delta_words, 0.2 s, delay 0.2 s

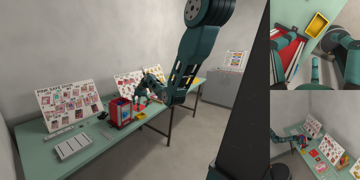R 41 440 832, -3 100 1, 73 3 -69, 89, tips 0 -58 153, 44 25 153, -43 25 153. Base. Camera 559, 0 35 94, 100 -1 0

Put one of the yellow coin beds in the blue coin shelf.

R right 25 down 63 away 2 tipnear 1 cw 6 tipright 2 close 33t500516497i483490484m517490484 B500500500
